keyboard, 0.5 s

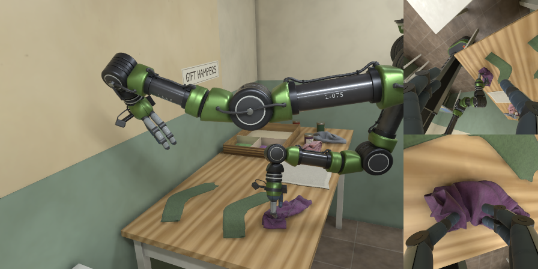R 236 667 1106, 12 94 30, 35 -33 88, 37, tips 0 -27 146, 12 26 147, -12 26 146. L -135 283 889, 47 88 -2, -36 21 91, 100, tips 0 59 145, 12 -58 147, -12 -58 147. Base. Camera 1500, -2 29 96, 100 8 0

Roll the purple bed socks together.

R> d2 r1 w5
